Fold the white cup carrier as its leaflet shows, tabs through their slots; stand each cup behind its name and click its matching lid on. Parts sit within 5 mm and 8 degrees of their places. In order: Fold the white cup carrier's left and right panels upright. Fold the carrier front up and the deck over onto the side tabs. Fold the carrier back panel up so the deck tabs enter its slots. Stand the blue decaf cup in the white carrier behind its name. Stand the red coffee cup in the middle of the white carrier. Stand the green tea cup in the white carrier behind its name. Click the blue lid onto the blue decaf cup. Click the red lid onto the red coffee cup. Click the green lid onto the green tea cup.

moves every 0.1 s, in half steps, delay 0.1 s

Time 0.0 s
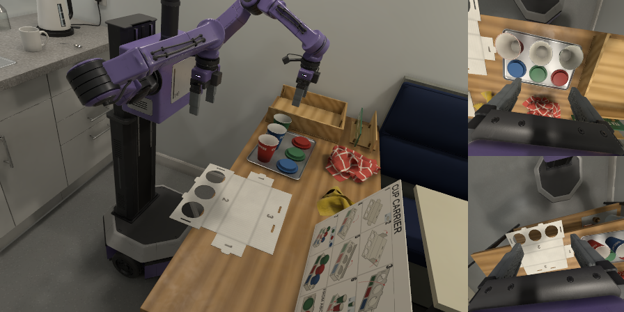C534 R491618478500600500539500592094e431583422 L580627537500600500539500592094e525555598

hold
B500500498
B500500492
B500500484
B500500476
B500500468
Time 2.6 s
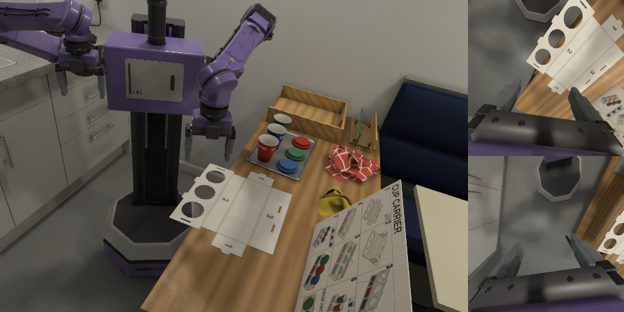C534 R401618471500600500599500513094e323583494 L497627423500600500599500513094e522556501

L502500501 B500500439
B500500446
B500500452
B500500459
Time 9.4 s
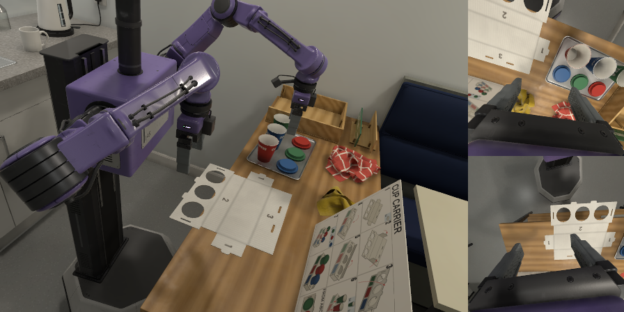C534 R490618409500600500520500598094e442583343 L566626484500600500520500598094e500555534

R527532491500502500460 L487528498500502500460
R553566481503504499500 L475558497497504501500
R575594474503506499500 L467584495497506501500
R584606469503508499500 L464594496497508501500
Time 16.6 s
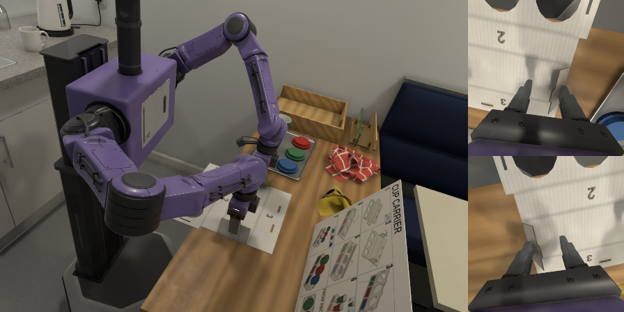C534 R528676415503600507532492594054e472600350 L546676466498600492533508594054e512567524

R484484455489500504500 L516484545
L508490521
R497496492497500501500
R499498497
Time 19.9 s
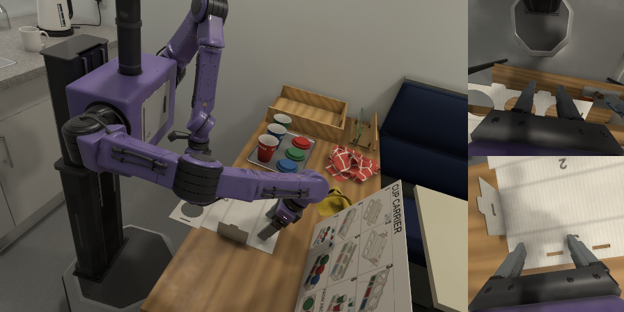C534 R551681420465593512533500595082e497607379 L490682469497600501533500594042e487552505

hold
hold
L505502498
hold
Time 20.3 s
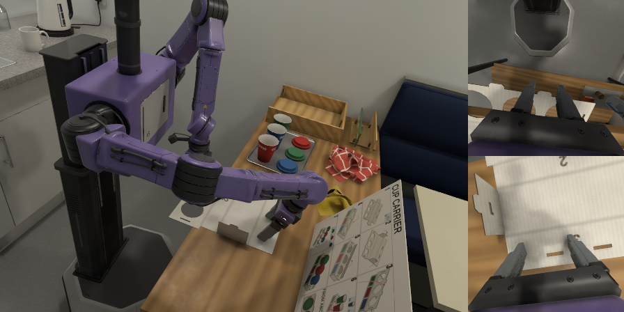C534 R551681420465593512533500595082e497607379 L491683469497600501533500594042e488552504

L503500499500500500460
L503500499500500500460
R498518499501500503500 L503500499500500500473
hold
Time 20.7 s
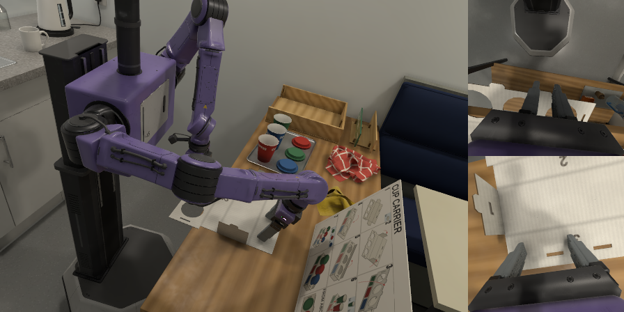C534 R551681420465593512533500594082e497607379 L491683469497600501533500594027e488552504

L504486497
L505462498
L508434497
L516414494
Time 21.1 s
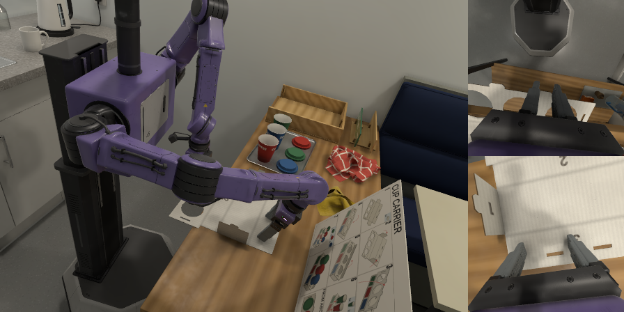C534 R551681420465593512533500594082e497607380 L491681469497600501533500594027e487552505

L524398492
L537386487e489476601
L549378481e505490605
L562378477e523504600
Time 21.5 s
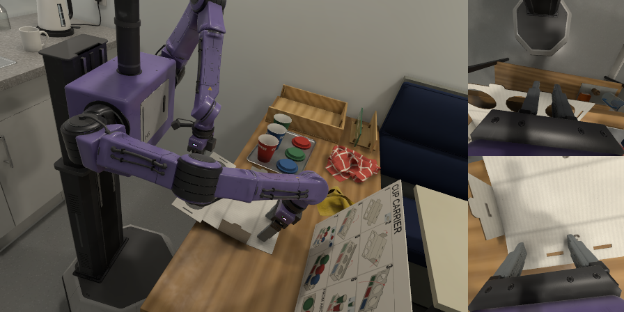C534 R551681420465593512533500594082e497607380 L493667468496600502533499594027e485547519

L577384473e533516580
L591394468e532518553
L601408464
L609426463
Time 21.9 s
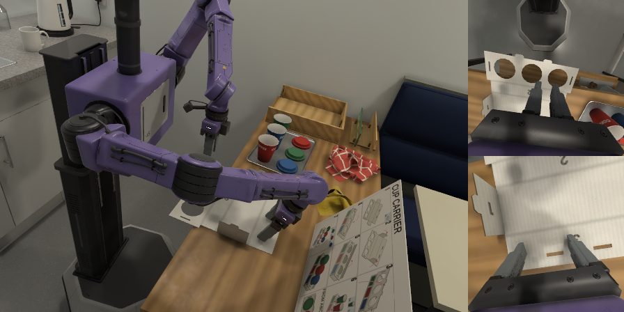C534 R551681420465593512533500594082e497607379 L503648465497600501533500594005e489548532

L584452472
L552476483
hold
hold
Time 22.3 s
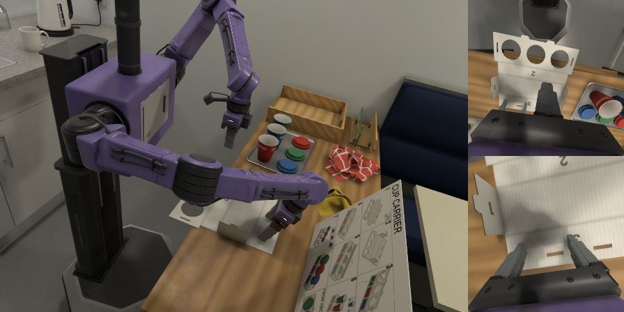C534 R551681420465593512533500594082e497607380 L516639460497600501533500594000e493550532

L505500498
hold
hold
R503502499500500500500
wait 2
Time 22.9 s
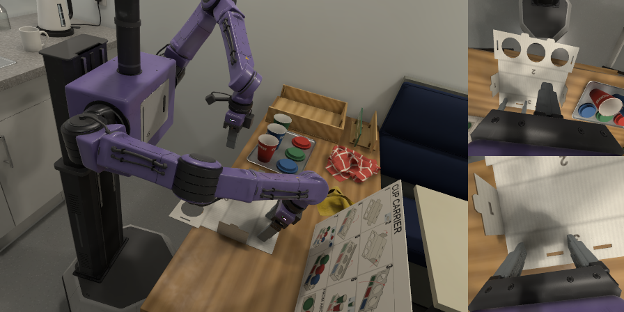C534 R551681420465593512533500594082e497607380 L517638460497600501533500594000e493550531

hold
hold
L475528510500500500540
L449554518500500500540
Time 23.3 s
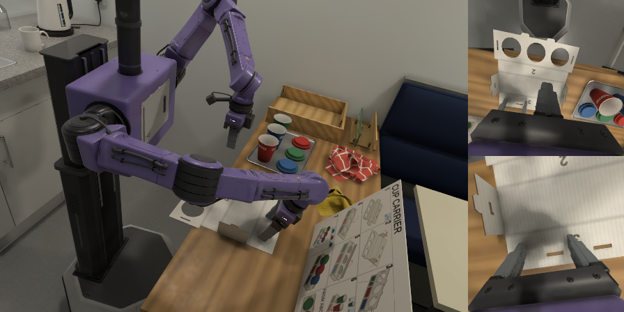C534 R551681420465593512533500594082e497607379 L517638460497600501533500594000e493550531

L425578526500500500530
L417584529
L415588530e493496488
L416588531
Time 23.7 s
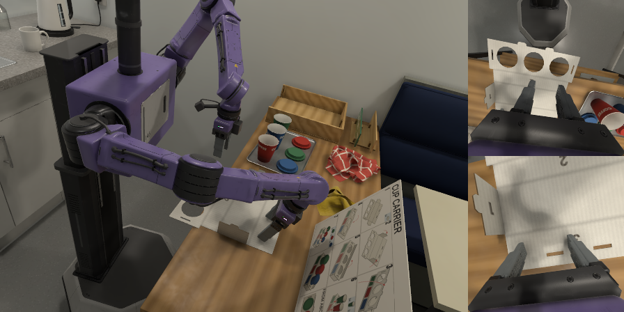C534 R551681420465593512533500594082e497607379 L508648463497600501533500594042e491549531

L419590530
L424594528
L439602522
L457606515
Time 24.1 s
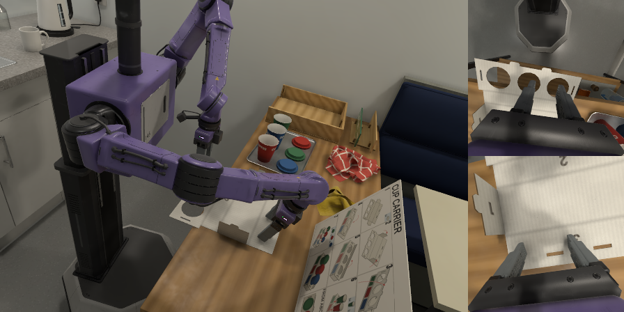C534 R551681420465593512533500594082e497607379 L495662467497600501533500594042e490548526

L476582508
L488552506
hold
hold
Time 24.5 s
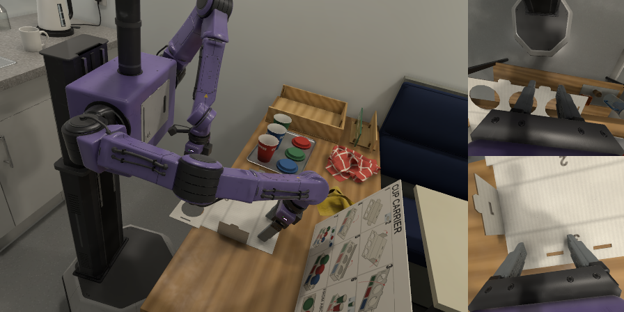C534 R551681420465593512533500594082e497607379 L490676469497600501533500594042e490550514

hold
hold
R500506500 L501516498
R499510502 L502528496
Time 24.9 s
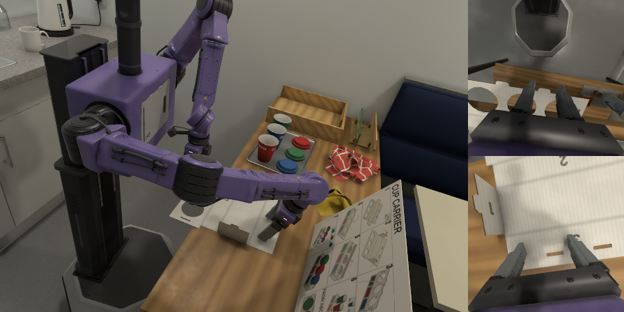C534 R551681420465593512533500594082e497607379 L490677470497600501533500594042e490551513

R499516502 L504536497
R499520502 L505532498
R499522502 L507522499
L510512498
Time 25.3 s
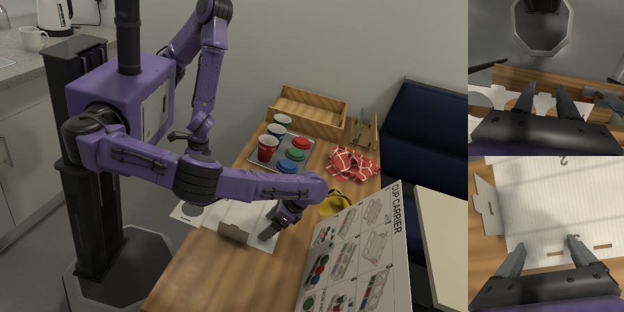C534 R551681420465593512533500594082e497607380 L490682469497600501533500594042e491553508

R497522501501502503500
L510502498
hold
L505500498
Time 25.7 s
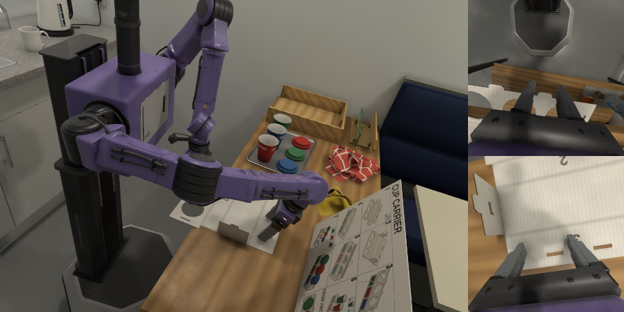C534 R551681420465593512533500594082e497607380 L491683469497600501533500594042e492553506

hold
L503500499499500502460
L503500499499500502460
L503502499500500500460
hold
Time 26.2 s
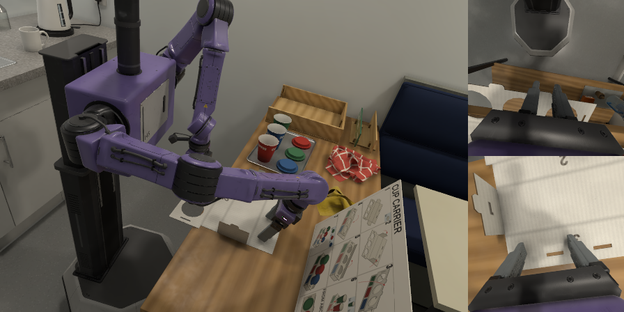C534 R551681420465593512533500594082e497607380 L491683469497600501533500594027e492554507

hold
L503500499
hold
hold
L505476498e507494532
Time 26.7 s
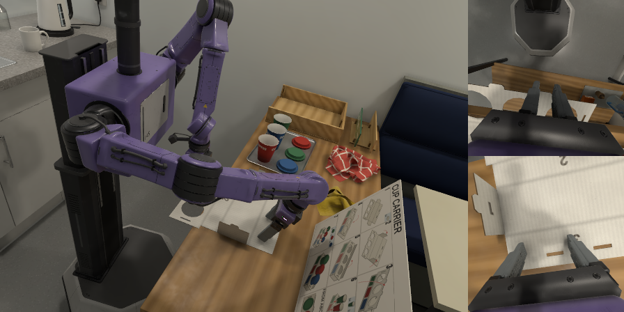C534 R551681420465593512533500594082e497607380 L491683469497600501533500594027e491553507

L508450497e504484557
L513424495e499476581
L519408493e490474591
L532392489e486476595
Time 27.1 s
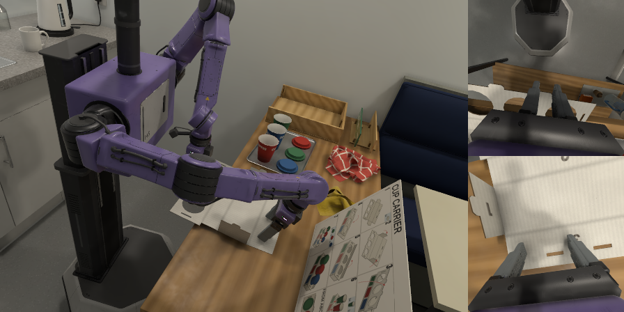C534 R551681420465593512533500594082e497607380 L491675469497600502533500594027e492552513

L544382483e482482593
L557378478
L570380474498500499500
L584388469
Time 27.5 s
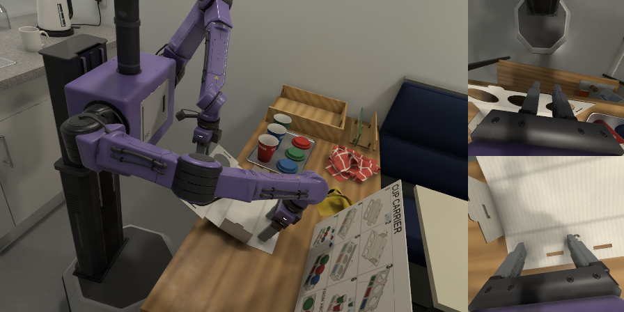C534 R551681420466593512533500594082e497607380 L497657467497600502533499594027e490549528

L597398464
L608418461
L616438458e536518486
L624464455e547528471
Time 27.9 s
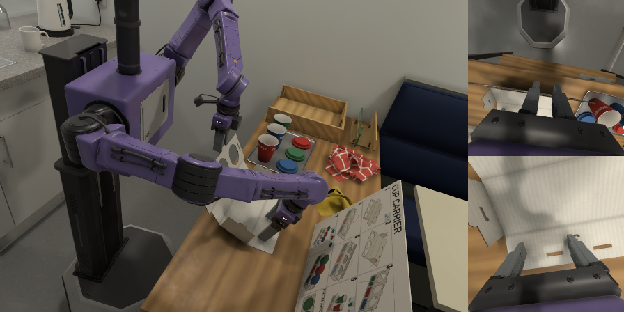C534 R551681420466593512533500594082e497607380 L510642462496600502533499594027e490549532

L628486455e557536459
L626514454500500504500
L621534456502500510500
L611558462507500519500
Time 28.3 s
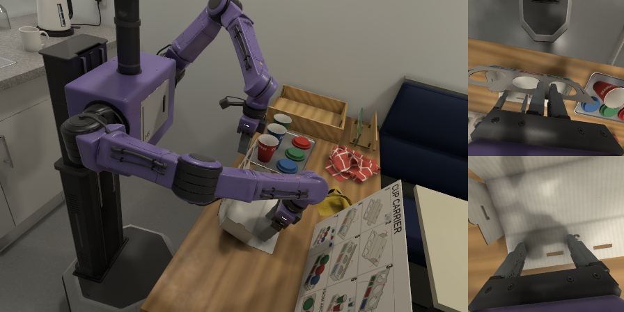C534 R551681420465593512533500594082e497607380 L529639455495600502533500594000e498554527

L587558471508500521500
L555544482
hold
hold
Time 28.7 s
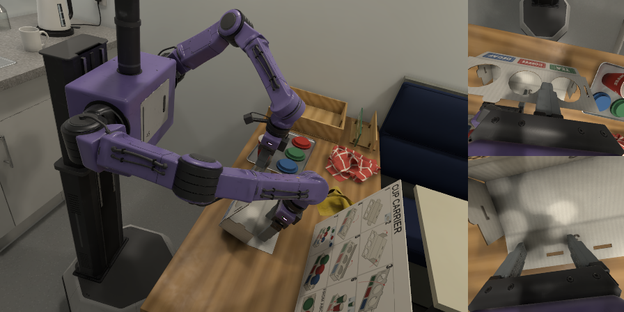C534 R551681420465593512533500594082e497607380 L541647451485599506533500594000e509565516

hold
hold
R503504499500500500500
hold
hold
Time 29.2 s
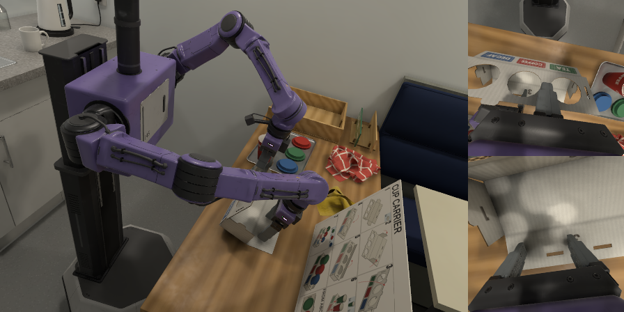C534 R551681420465593512533500594082e497607380 L542647451485599506533500594000e510566515

hold
R503504499
hold
R503508499500500500500 L495504502
R502512501 L487510505
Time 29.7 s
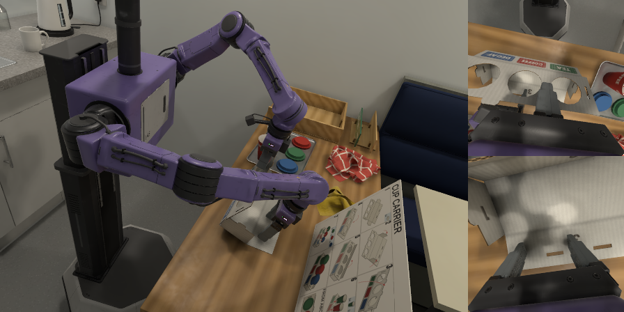C534 R551681420465593512533500594082e497607380 L542647451485599506533500594000e510566516

R502516501 L486520507
R502520501 L491532505
L502544501
L510552498
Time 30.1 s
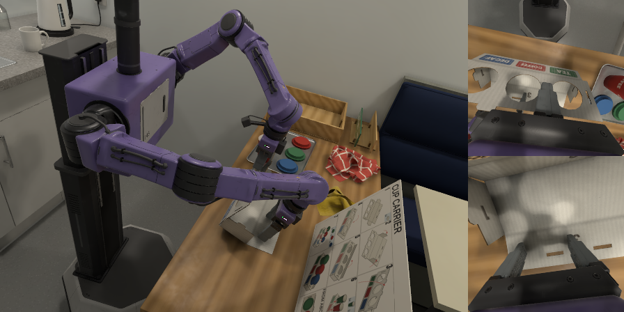C534 R551681420465593512533500594082e497607380 L540650452485599506533500594000e509565516

L516556494
L522562495
L521560492
L518552495
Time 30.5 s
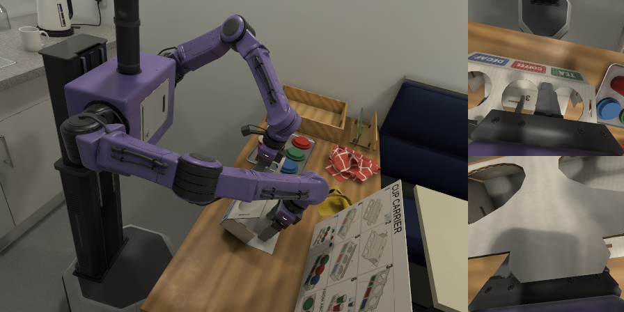C534 R551681420465593512533500594082e497608380 L541658451484599506533500594000e512568514

L515538496500500500500
L512526497
L510516498
hold
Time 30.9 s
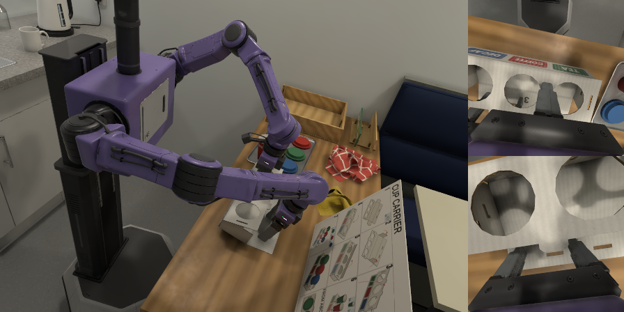C534 R551681420465593512533500594082e497607380 L542663451484599506533500594000e513572512

hold
hold
L497508501
L489512504e502498510
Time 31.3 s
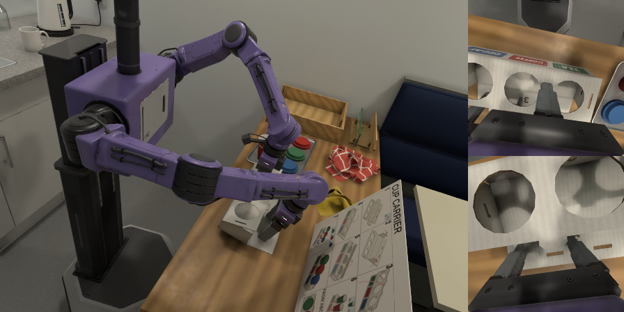C534 R551681420466593512533500594082e497607380 L542663451485599506533500594000e513572512

L481518507
L480520508
L484520506
L491520505
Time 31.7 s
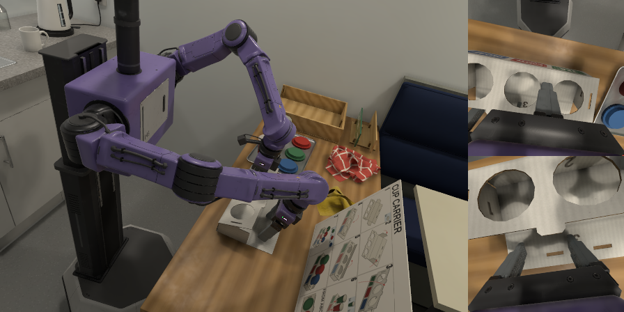C534 R551681420465593512533500594082e497607380 L539665452485599506533500594000e514571513

L497518501
L500518500
L502516501
L503514499
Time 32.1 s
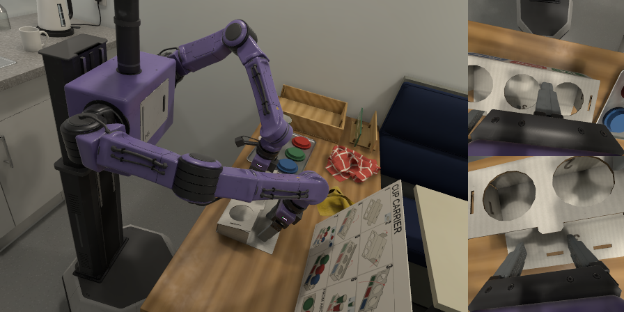C534 R551681420465593512533500594082e497607380 L538667452485599506533500594000e514571514

hold
hold
hold
hold
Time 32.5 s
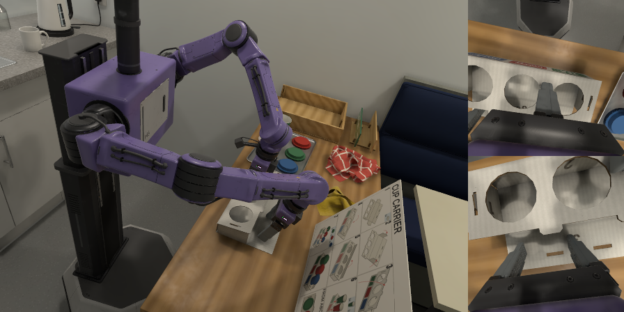C534 R551681420465593512533500594082e497607380 L538668452485599506533500594000e514572513

L502510501
L499514502
L497518501
L497520501
L499522502
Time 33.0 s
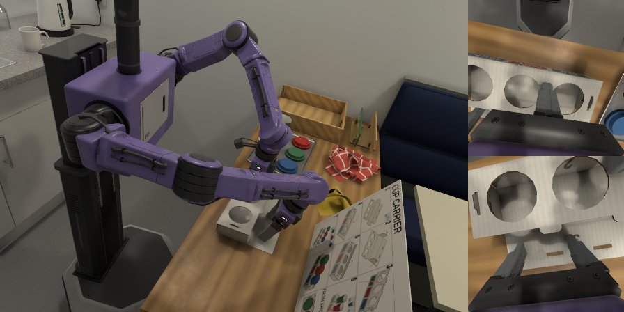C534 R551681420465593512533500594082e497607380 L538669452485599505533500594000e514572513

L499524502
L499524502
L499522502
L499510502
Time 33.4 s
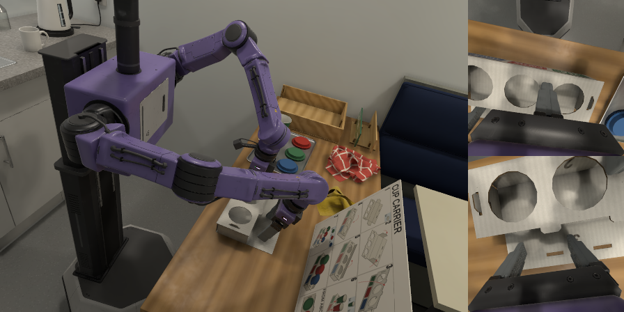C534 R551681420466593512533500594082e497607380 L538670452486599505533500594000e514572513

R502520501 L499498502
L500488500
L502482501
L504480500
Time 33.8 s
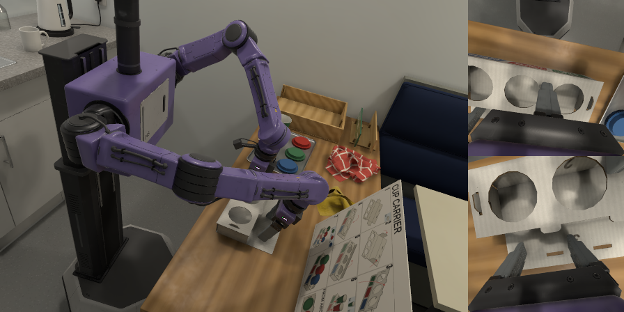C534 R551681420465593512533500594082e497607380 L537669453485599506533500594000e514571513

hold
hold
hold
hold
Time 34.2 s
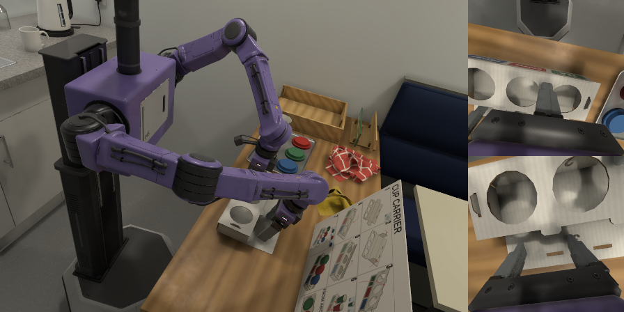C534 R551681420465593512533500594082e497607380 L537667453485599506533500594000e513570514

hold
hold
L507504499
L510506498
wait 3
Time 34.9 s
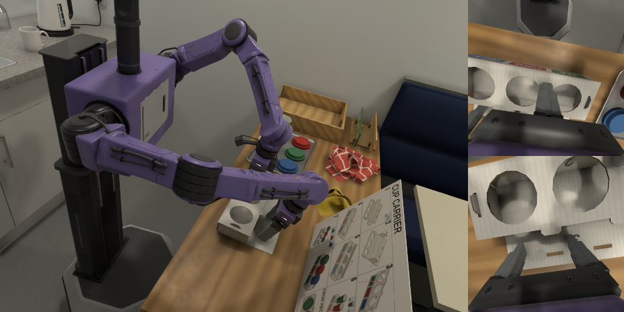C534 R551681420465593512533500594082e497607380 L538667453485599506533500594000e513571513

hold
R500508500 L504494500
R502496501500500500460 L503488499500500500540
R511484501495500487460 L503484495497500492540
R525472503491500473460 L496486489493500483540
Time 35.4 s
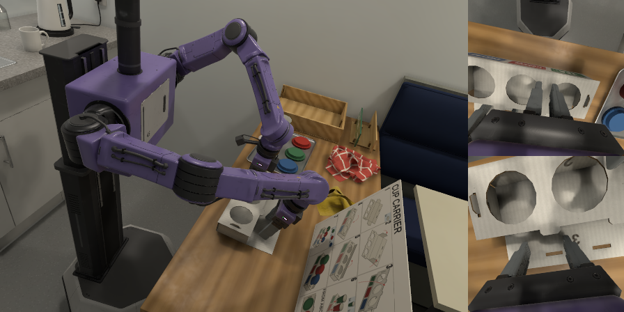C534 R552681420465593512533500594049e497607380 L538666453485599506533500594034e513570514

R548466507488500461460 L485492480490502475540e473468500
R569472513486500456463 L473498469490502471524e468466489
R588486520484500455500 L466506459490502471500
R597496520485500457500 L463512456491500473500
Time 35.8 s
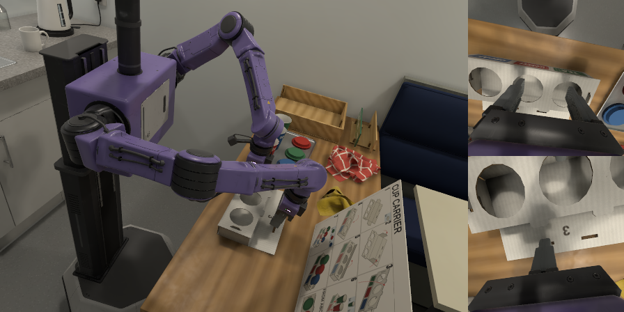C534 R559677421484599506533500594000e496603378 L536665449498600501534500594083e509566514

R576502517488502465500 L469512463492500479500
R548502510 L478508476493500486500
L488504488
R510500503498500495500
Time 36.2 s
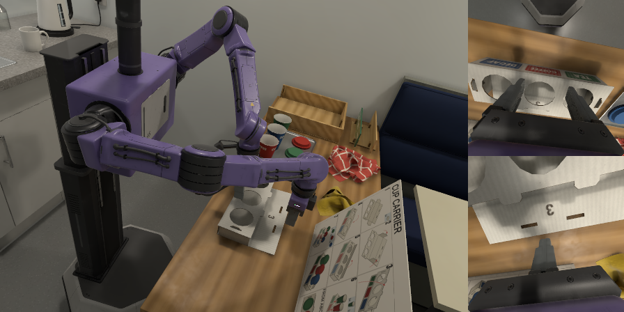C534 R570677423501600500534500594000e498603383 L531666444509600497534500594083e503561509

hold
hold
hold
hold
hold
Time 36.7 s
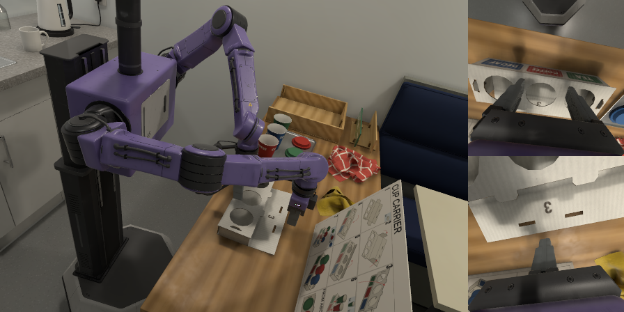C534 R571677424503600499534500594000e498603384 L531666443510599496534500594083e503561508

hold
L497498501
L496498500
hold
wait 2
